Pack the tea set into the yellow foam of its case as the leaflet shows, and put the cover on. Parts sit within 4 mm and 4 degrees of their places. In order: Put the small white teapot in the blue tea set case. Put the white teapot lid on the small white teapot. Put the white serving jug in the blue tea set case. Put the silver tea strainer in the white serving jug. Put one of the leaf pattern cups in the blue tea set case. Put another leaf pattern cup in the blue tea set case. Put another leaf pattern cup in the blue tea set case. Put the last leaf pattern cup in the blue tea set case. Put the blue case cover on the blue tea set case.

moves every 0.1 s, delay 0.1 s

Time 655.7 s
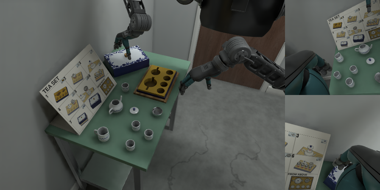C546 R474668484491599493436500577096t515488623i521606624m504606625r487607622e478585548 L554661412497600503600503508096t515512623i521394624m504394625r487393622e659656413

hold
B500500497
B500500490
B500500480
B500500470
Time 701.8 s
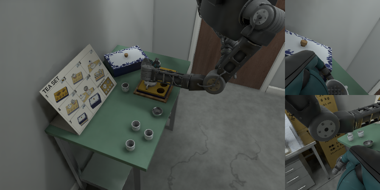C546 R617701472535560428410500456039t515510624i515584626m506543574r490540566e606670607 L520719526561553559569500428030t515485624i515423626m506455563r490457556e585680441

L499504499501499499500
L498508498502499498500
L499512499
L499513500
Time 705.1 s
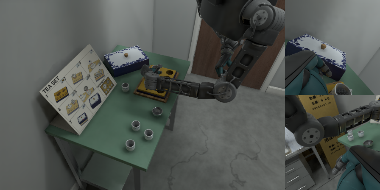C546 R617701472535560428410500456039t515510624i515584626m506543574r490540566e606670607 L517716506549552570582500443052t515499625i515407626m506457574r490459566e594681429

L506495441500480500500e545497466
L508499442500480500500
L508501442500481500500
L509504443500481500500
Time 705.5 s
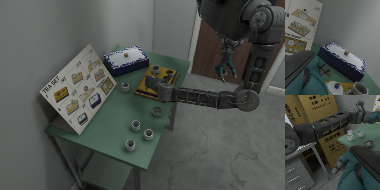C546 R617701472535560428410500456039t515510624i515584626m506543574r490540566e606670607 L519714483527552581595500469053t515499625i515407626m506457574r490459566e613680416

L509506443499480500500
L510508443499480499500
L510510444500480499500
L509513445500480500500
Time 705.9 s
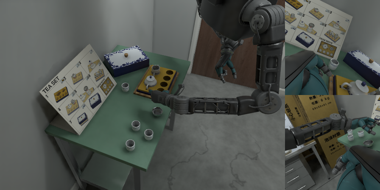C546 R617701472535560428410500456039t515510624i515584626m506543574r490540566e606670607 L522716459504553585600499496053t515499625i515407626m506457574r490459566e630676409

L510516446499481500500
L510519449499481500500
L508522456500482500500
L505523471500486500500
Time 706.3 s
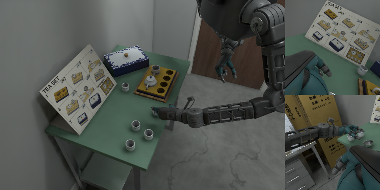C546 R617701472535560428410500456039t515510624i515584626m506543574r490540566e606670607 L526723437481554582597499524053t515499625i515407626m506457574r490459566e643673408

L502520486500491500500
L500512496
hold
hold
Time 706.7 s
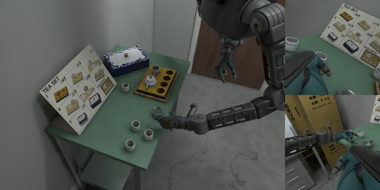C546 R617701472535560428410500456039t515510624i515584626m506543574r490540566e606670607 L526730432472554579594499534053t515499625i515407626m506457574r490459566e646675412

L500500500
L499501501
L497505507
L494509514499499500500
L493513520
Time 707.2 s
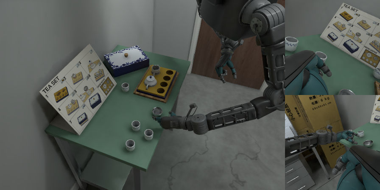C546 R617701472535560428410500456039t515510624i515584626m506543574r490540566e606670607 L526731432472554579594499534053t515499625i515407626m506457574r490459566e646675413

L492515523t500496500i500504500
L493514521
L494512517t500496500e492505505
L496508511t500496500i500504500e494503502
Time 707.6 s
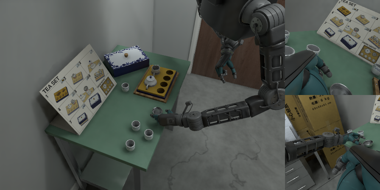C546 R617701472535560428410500456039t515510624i515584626m506543574r490540566e606670607 L523736441471554579594499535049t515497625i515410626m506457574r490459566e642679417

L497506507t500496500i500504500e496502502
L498503504t500498500i500502500e498502503
Lt500495500i500504500e499501501
L500500500t500501500i500499500
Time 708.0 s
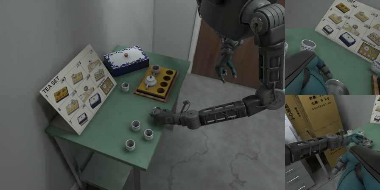C546 R617701472535560428410500456039t515510624i515584626m506543574r490540566e606670607 L521739444471555579594499535043t515493625i515414626m506457574r490459566e641680418

Lt500496500i500504500
Lt500490500i500511500
Li500511500
Lt500495500i500502500
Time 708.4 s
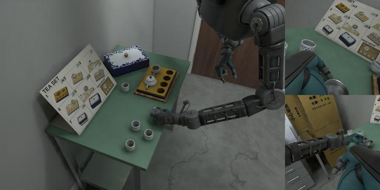C546 R617701472535560428410500456039t515510624i515584626m506543574r490540566e606670607 L521739444471555579594499535036t515489625i515418626m506457574r490459566e641680418

Li501505499r500500499
Lt501489498i501512498m500500497r500500497
Lt501484497i502518497
Lm500500497r500500497
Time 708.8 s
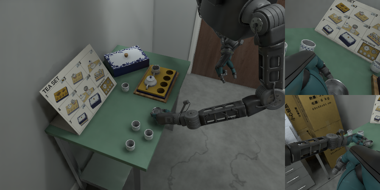C546 R617701472535560428410500456039t515510624i515584626m506543574r490540566e606670607 L521739444471555579594499535034t515487624i515420625m506457572r490459564e641680418

Lt501481497i502518497m500500497r500500497
Lm500500497
Lm500500497r500500497
L500499501m500500497
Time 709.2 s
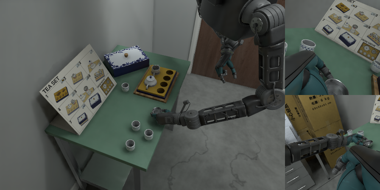C546 R617701472535560428410500456039t515510624i515584626m506543574r490540566e606670607 L521739444471555579594499535033t515487624i515421625m506457568r490459561e641680418

L500493503m500500497r500499497
L500487507500502499500
L500481516500506499500m500499497r500499498
R500500500 L498477526500510500500
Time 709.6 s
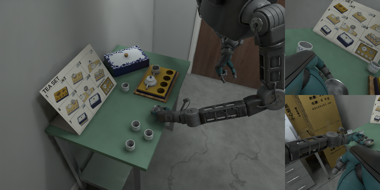C546 R617701472535560428410500456039t515510624i515584626m506543574r490540566e606670607 L521736447473555579594499533033t515487624i515421625m506457565r490458558e641679417

L497475538500513501500r500499499
L497476545500515500500
L498478549500516500500
L498480551501516500500
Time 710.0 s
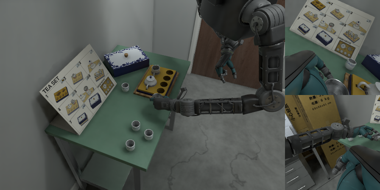C546 R617701472535560428410500456039t515510624i515584626m506543574r490540566e606670607 L521726463488555583599499515034t515487624i515421625m506456563r490457556e638678414

L498482552501516500500
L497483553500516500500
L497486553500516500500
L497488553500516500500
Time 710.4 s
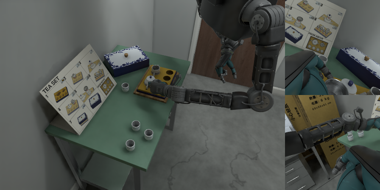C546 R617701472535560428410500456039t515510624i515584626m506543574r490540566e606670607 L520719484507555583600499492034t515487624i515421625m506456563r490457556e628681416

L498489554500516500500
L497490554500516500500
L497494553500516500500t502481498m500499500r500499499
L498497551500515500500
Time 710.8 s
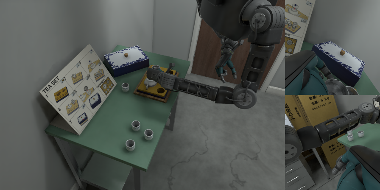C546 R617701472535560428410500456039t515510624i515584626m506543574r490540566e606670607 L520714506526554580595499470034t515487624i515421625m506456563r490457556e614684422

L499502545500513500500
L499506537500511500500
L499510524500508500500
L499511513500504500500
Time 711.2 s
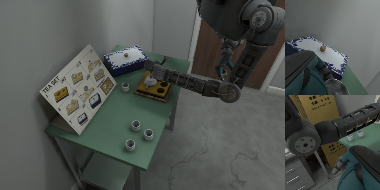C546 R617701472535560428410500456039t515510624i515584626m506543574r490540566e606670607 L520716523540554574588499453034t515487624i515421625m506455563r490456555e602684432

L500509505500502500500
hold
hold
hold
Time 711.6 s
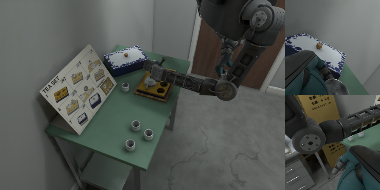C546 R617701472535560428410500456039t515510624i515584626m506543574r490540566e606670607 L520718525542554573587500450034t515487624i515421625m506455563r490456555e599684435

L500500499
hold
L500502499
L501505499
L501509499500499499500
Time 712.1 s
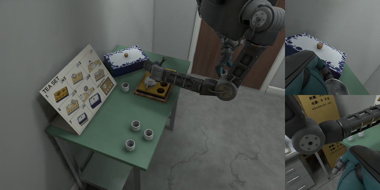C546 R617701472535560428410500456039t515510624i515584626m506543574r490540566e606670607 L520719525542554573587500450034t515487624i515421625m506455563r490456555e599684435

L501512500
L500512500
L500510500
L499506500
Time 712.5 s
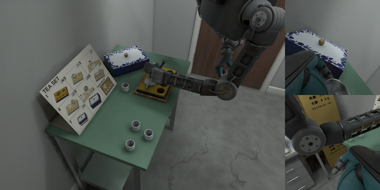C546 R617701472535560428410500456039t515510624i515584626m506543574r490540566e606670607 L520723525542554573587499451034t515487624i515421625m506455563r490456555e599685436

hold
hold
hold
Lt502486498i501514498
Lt500495500i500505500
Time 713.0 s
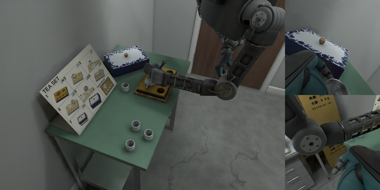C546 R617701472535560428410500456039t515510624i515584626m506543574r490540566e606670607 L520724525542554573587499451034t515487624i515421625m506455563r490456555e599685437

Lt500501500i500499500
Lt499503500i500497500
Lt500505500i500495500
Lt500508500i500492500m500501505r500502504
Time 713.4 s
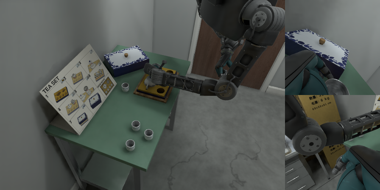C546 R617701472535560428410500456039t515510624i515584626m506543574r490540566e606670607 L520724525542554573587499451038t515490625i515418625m506455563r490456555e599685437

Lt500505500i500494500m500500506r500501505
Li500497500m500500506r500501505
Lm500500506r500501505
Lm500501505r500501505
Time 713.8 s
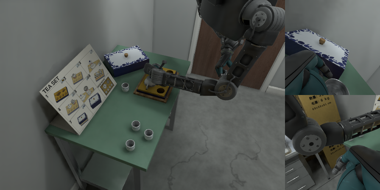C546 R617701472535560428410500456039t515510624i515584626m506543574r490540566e606670607 L520724525542554573587499451047t515495625i515411625m506455569r490458561e599685437

Lr500501504
Lt500499500r500501503
L500499500m500500501
hold
hold
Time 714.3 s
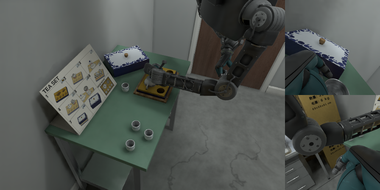C546 R617701472535560428410500456039t515510624i515584626m506543574r490540566e606670607 L520724525542554573587499451046t515495625i515411625m506456574r490460566e599685437

hold
R504500511500497500500 L496493494
R509500524500493500500 L491485487500499500500t500501500i500501500
R515499540500489500500 L483481477500494501500t500495500i500506500m500500499r500500499
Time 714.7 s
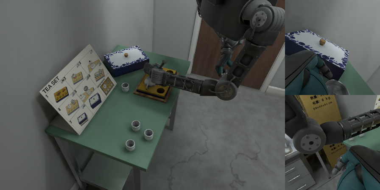C546 R618701475537560429411500453039t515510624i515584626m506544574r490540566e605669608 L519722523542554573587499451046t515495625i515411625m506456574r490460566e599684436

R518499548500487500500 L477482470500489501500t500498500i500502500m500501500r500500499
R521499552500485500500e464476540 L474487464500485500500t500494500i500506500m500500499
R519500549500486500500e464477534 L472492463500483500500t500501500i500498500m500500501r500500501
R514500538500489500500 L471497464500482500500i500498500r500500501
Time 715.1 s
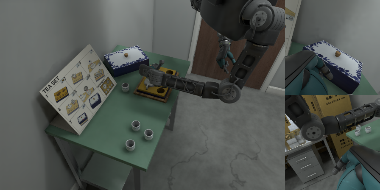C546 R626701495550560438422500438039t515510624i515584626m506544574r490540566e594661623 L509716511529554579594499466039t515491625i515417625m506456574r490460565e600683431

R511500526500492499500 L471501464500482500500
R506500514 L471503465500481500500
R502500505 L470506465499481500500
L470509466499482500500
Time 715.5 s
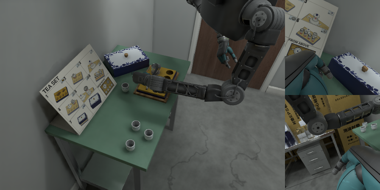C546 R629701505555560442428500431039t515510624i515584626m506544574r490540566e585655631 L496716497507555583600499492043t515493625i515414625m506456575r490460566e602683428

L470511467499482500500
L470512469500482501500
L473514474500483501500e494499502
L479515482500486500500e492497498
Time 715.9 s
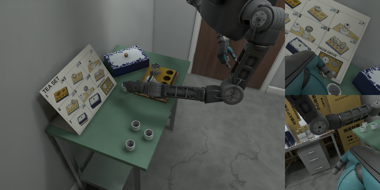C546 R630701505555560442428500431039t515510624i515584626m506544574r490540566e585655631 L483721483486555583599499517043t515493625i515414625m506456575r490460566e601683429

L486513490499491500500e493498500
L493508496499495500500e496500503
L498504500
hold
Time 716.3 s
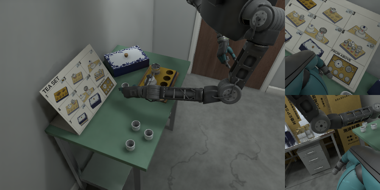C546 R629701505555560442428500431039t515510624i515584626m506544574r490540566e585655631 L478726479477555580596499528043t515493625i515414625m506456575r490460566e599683429

hold
L498505507
L496510514
L494514521
